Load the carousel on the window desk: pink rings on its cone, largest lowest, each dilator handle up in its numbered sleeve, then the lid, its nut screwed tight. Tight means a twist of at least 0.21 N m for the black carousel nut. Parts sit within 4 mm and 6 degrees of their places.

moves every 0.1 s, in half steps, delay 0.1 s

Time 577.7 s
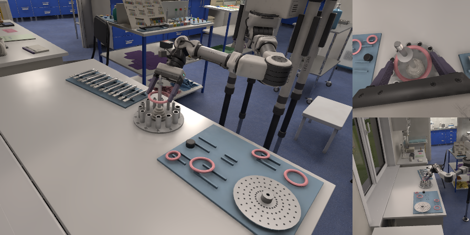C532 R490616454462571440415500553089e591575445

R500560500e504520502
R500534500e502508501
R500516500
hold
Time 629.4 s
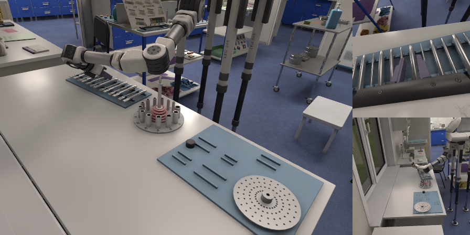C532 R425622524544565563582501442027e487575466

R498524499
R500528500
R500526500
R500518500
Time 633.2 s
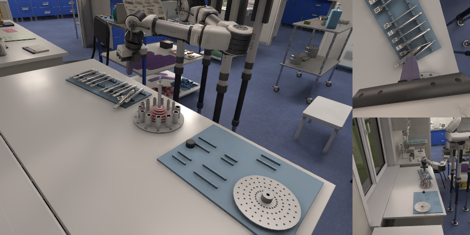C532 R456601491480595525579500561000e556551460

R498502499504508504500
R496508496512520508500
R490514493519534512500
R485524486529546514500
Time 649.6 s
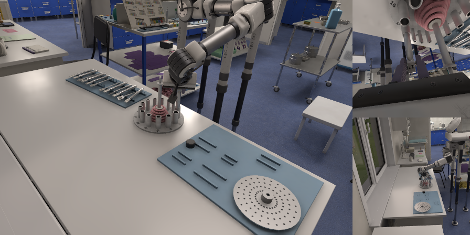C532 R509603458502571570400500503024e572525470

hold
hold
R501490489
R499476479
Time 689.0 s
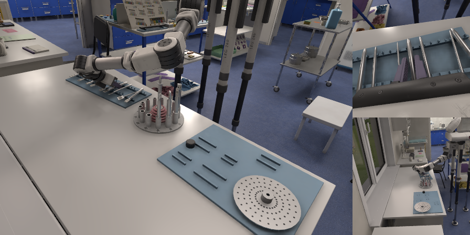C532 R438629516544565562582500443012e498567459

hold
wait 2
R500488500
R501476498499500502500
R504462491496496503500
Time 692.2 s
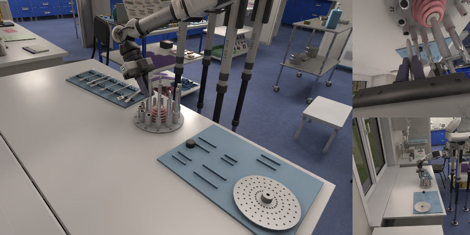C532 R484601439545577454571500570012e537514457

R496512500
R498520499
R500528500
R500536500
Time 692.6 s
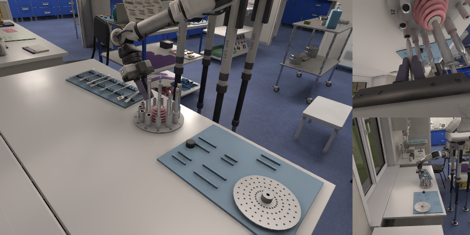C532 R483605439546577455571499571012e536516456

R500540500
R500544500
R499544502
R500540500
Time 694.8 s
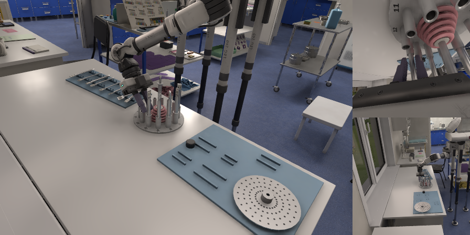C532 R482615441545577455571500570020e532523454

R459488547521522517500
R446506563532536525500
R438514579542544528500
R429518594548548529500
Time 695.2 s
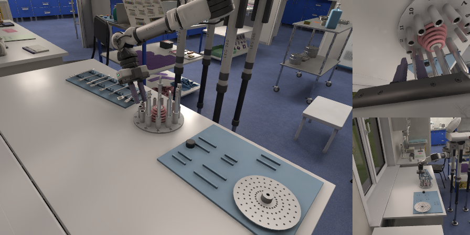C532 R472613452526589462583499555020e537523455

R427518602552550526500e522548500
R428516605555550520500e509558496
R430516606557552515500
R431514607560552510500
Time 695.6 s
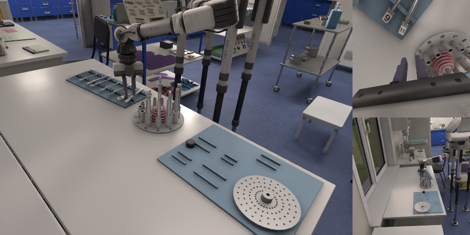C532 R457616474503600493598499522020e539534454

R435512608560550505500
R435508608560550501500
R440508607559550494500
R444506604557550488500
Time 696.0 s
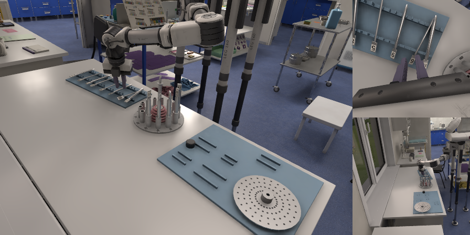C532 R444618496506594534599499484020e523548452

R448504599555550483500
R453502590552548481500
R466506568540538482500
R478512545528526485500
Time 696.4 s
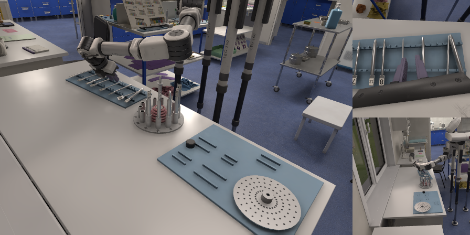C532 R434619516534572560587500451020e497562457

R489516521515514492500
R496518507506506496500
R500514500
R500506500
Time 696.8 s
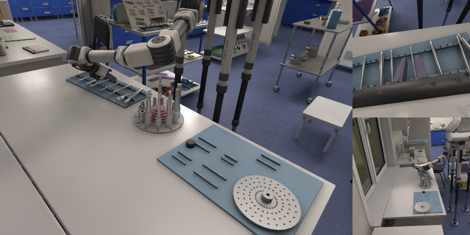C532 R432623520544564563582500443020e491566460

hold
hold
R502502501497498501495
R501506503
R502516501
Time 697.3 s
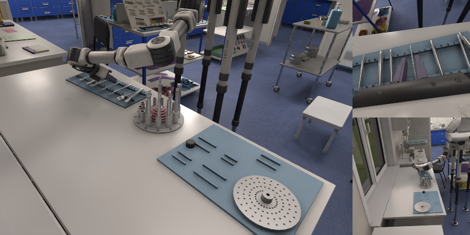C532 R432623520543565563582500443020e492566460

R500524500499500502500
R500528500
R500528500
R500520500
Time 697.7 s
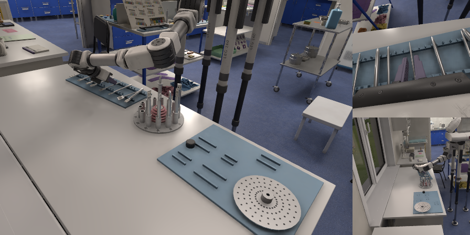C532 R432628521543565562582500443015e492568461

R500512500
hold
hold
hold
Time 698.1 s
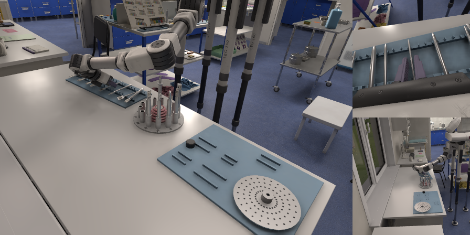C532 R432630521543565562582500443015e492569461

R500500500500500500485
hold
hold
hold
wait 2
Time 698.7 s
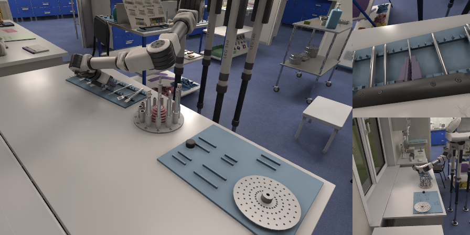C532 R432630521543565562582500443004e492569461

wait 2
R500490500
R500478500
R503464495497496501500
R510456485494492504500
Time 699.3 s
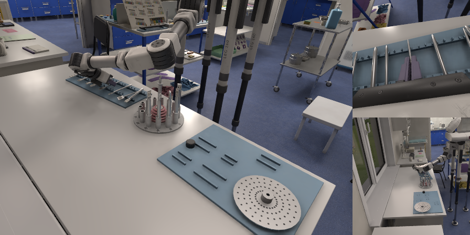C532 R432627521543566562582500443005e493567460

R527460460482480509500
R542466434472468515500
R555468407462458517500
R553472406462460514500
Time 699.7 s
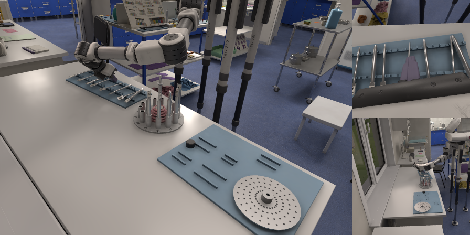C532 R438619510526578557591500459000e513556453

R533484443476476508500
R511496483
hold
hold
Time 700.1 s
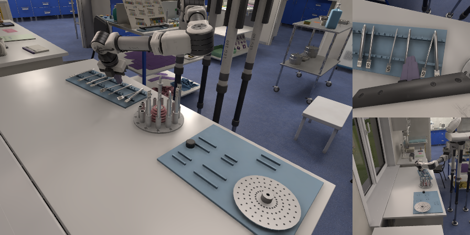C532 R444616500513587548596500473000e523551452

hold
R497500505503504499515
R493502514507508499500
R484504532516520495500
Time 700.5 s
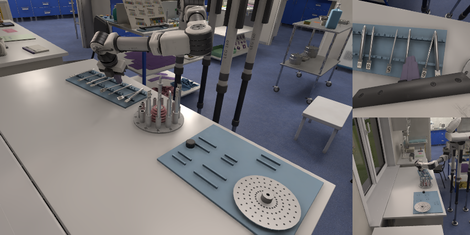C532 R443617501515585550595500470003e522552453

R475508550525532490500
R466510564532542485500
R465512565531544482500
R473514554525534486500
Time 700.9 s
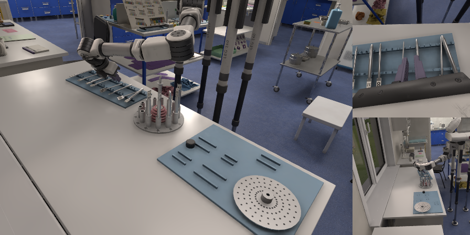C532 R437618513538571559584500445015e501560456

R483518534517522488500
R492520516508512493500
R497518505
R499510502
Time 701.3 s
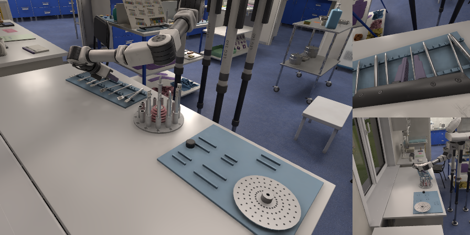C532 R435622518549564559577499436015e492564460

hold
hold
hold
R498502499501502503500
R498508499
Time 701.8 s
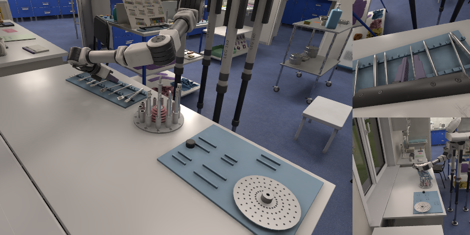C532 R435623518549565559577500436015e492565460

R498516499499502502500
R500524500
R500528500
R500530500
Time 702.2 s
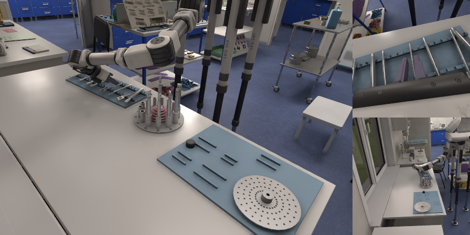C532 R435627518549565558576501436015e491567461

R500522500
R500512500
hold
hold
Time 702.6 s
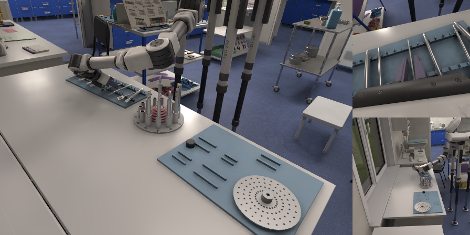C532 R435630518549565558576501436015e491568461

hold
R500500500500500500485
hold
hold
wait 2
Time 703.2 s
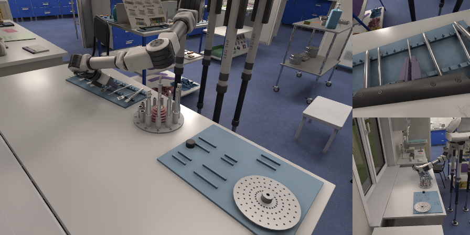C532 R435630518549565558576501436004e491568461

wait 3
R500488500
R500476500
R503464495497496501500
R510458485494492504500
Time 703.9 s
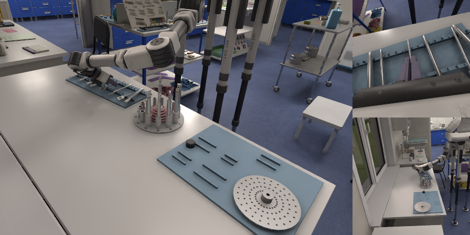C532 R435626518548566558577500436004e492566460

R522460460483478512500
R537468434473464518500
R553468408462454522500
R561466392456450521500
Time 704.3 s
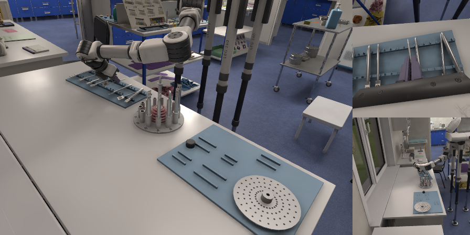C532 R442619505526580553590500456004e514556453

R564466389452448516500
R568468395453448510500
R573468407450448506500
R579468418448446501500
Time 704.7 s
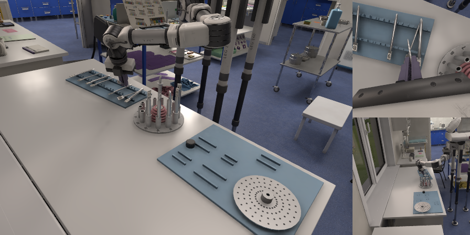C532 R456612483502596527600500493004e543539455

R586470435448446497500
R592472450450446493500
R601474463451448487500
R605476474453448481500
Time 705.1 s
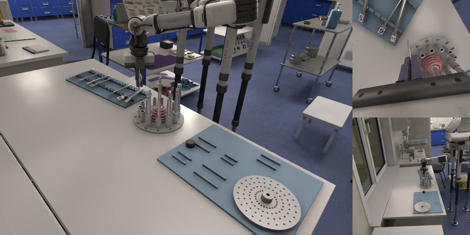C532 R475606471503600491595500531004e559522463

R606478484453446477500
R606480488456446471500e490450511
R597484488461446467500
R586486489465448467500
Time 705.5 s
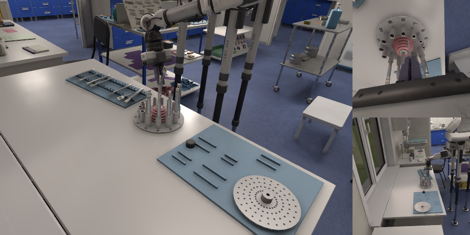C532 R497602468529590466576500565004e559511466

R562490493472458471500
R538496495480470477500
R518508495489482486500
R507514499496492494500
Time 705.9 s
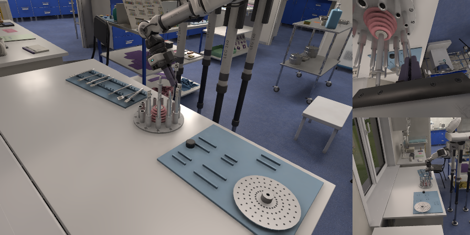C532 R507601466551577463559500581004e550510462

R502510501499498497500
R499504502
hold
hold
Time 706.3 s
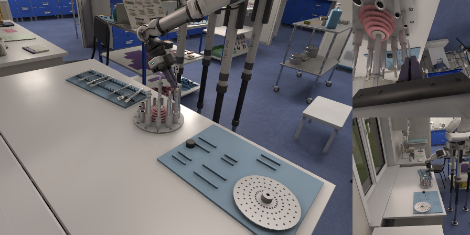C532 R507602466553576463558500582004e549511461

R499500502
R497500505
R497502505
R499506502
R500512500
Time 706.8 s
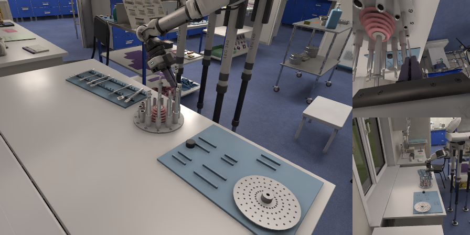C532 R506603467553576463558500582004e548512461

R500520500
R500526500
R500532500
R500536500
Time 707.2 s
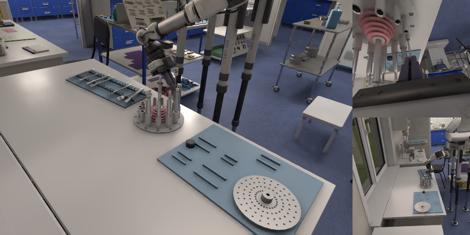C532 R507607467553576463558500582004e546515459

R500538500
R498538499
R500534500
R500522500
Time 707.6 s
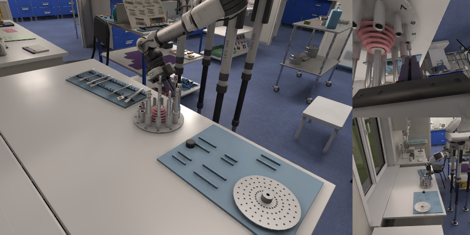C532 R506615467553576463558500582004e544521457

R500510500
R500504500
hold
hold
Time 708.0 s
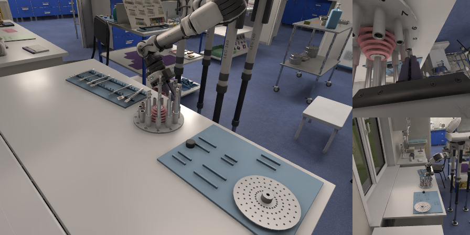C532 R507618467553576463558500582004e544522457

hold
R500500500500498500510
R500500500500498500509
hold
hold
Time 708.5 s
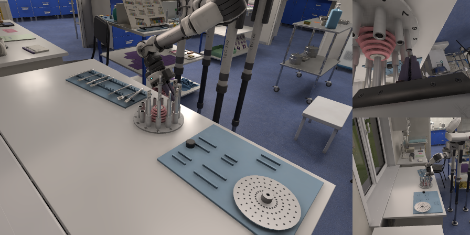C532 R507618467553576463557500582006e544522457

hold
hold
hold
hold
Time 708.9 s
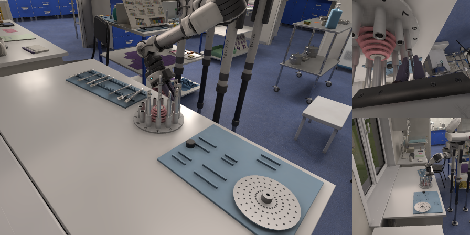C532 R507618467553576463557500582013e544522457

R493490505500500500509
R484480510500502500500e495496497
R471470517503504504500
R456470521505508507500
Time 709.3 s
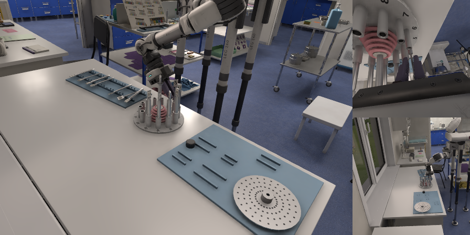C532 R503614469552577463558500581013e542521457

R431484522513520515500
R406502523522534524500
R381514523531544531500
R366516523538548532500e493536492
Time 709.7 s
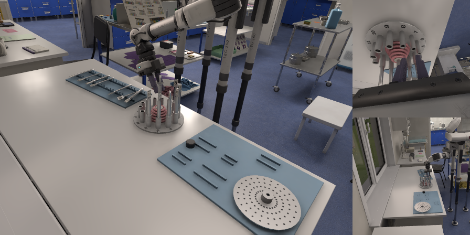C532 R485613474531589466574499567022e539522456

R359516524543550530500e485548490
R361514529547552528500e479554489
R366512540548552524500e470558488
R373512553550552520500e457566488
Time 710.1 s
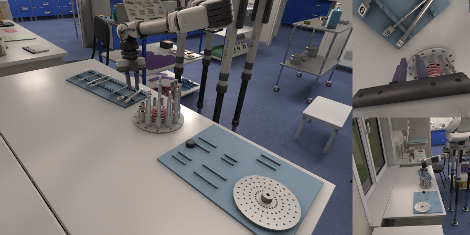C532 R456616481505600491594498535022e534533453

R384510567551552514500e441570488
R395508580551552510500
R408508595553552506500
R418508607554552500500
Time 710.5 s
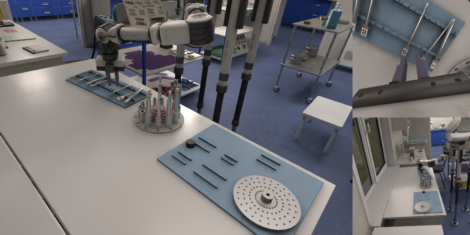C532 R434617498501596528600499498022e518547452

R425506615552550495500
R431504620552550490500
R436502615550550485500
R440502602545548482500
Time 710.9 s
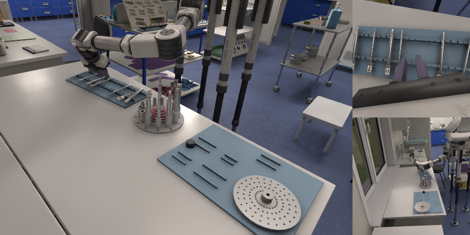C532 R420618522525579556592499461022e490561459

R451506576534536486500
R466512550523524489500
R483516525513514493500
R494518508
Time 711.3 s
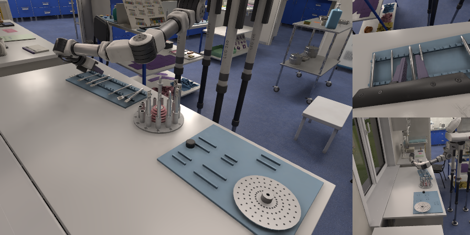C532 R412620534544564563582500443022e472568471

R500512500
hold
hold
hold
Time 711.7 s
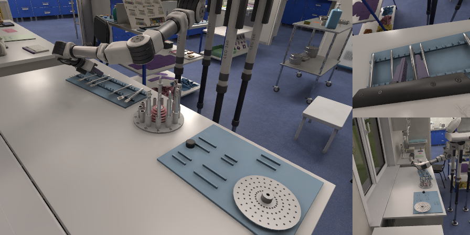C532 R412622534544564563582500443022e472569471

R500502500
R502506501499500502500
R502518501
R500526500
R498530499
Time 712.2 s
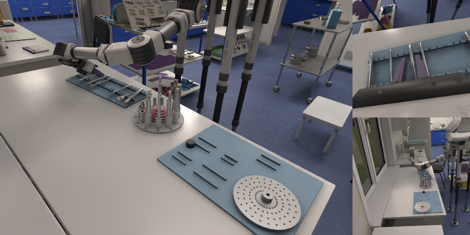C532 R412625534543565563582501443022e472570471

R500528500
R500522500
R500512500
hold
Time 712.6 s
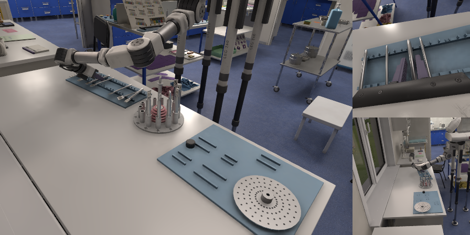C532 R412630534543565563582501443022e472572473

hold
R500500500
hold
R500500500498500499478
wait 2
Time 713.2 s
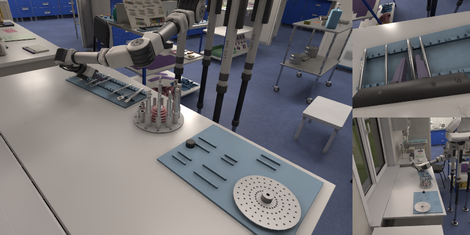C532 R412630534544565562582500443022e471572473

hold
hold
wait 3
R500490500
R500478500
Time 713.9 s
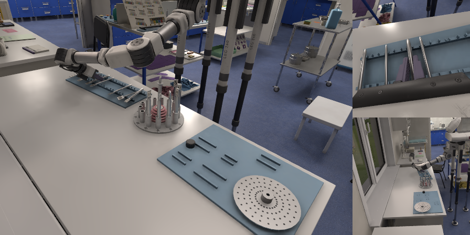C532 R412630534544565562582500443011e472572472

R504464493499498502500
R512456481494494504500
R532458453483484512500
R551466425471474517500
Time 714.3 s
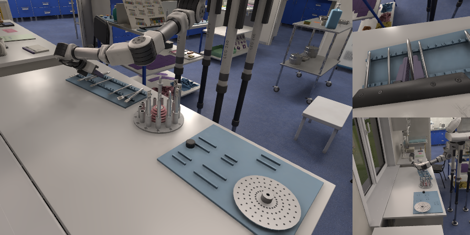C532 R414622532540568561584500445011e478566466

R568468404461464521500
R577466395453460519500
R582464393450460515500
R585464397447458512500
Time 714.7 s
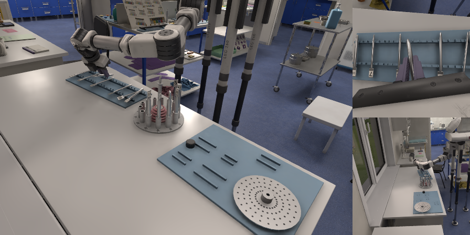C532 R428615511514589544595500469011e508552453

R583466401445458508500
R581468404445458504500
R577470409445458499500e572418509
R573470411444456497500
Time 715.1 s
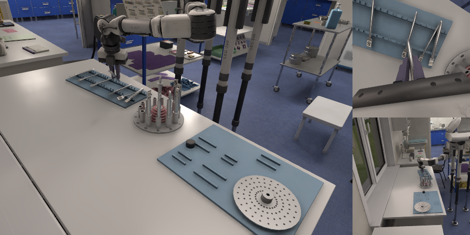C532 R445608490500600508600500500011e530533453

R569472416444456492500
R566476417446456487500
R560478416446456482500
R556480414448458479500
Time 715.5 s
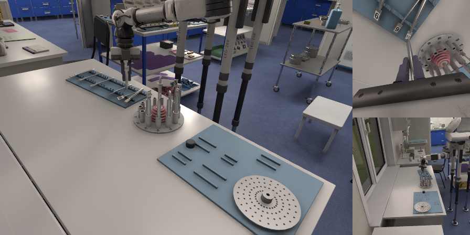C532 R460603472510595470595500532011e532518455

R555486411453462477500
R556492410463468479500e480486504
R552498419477478484500
R545502433487488491500
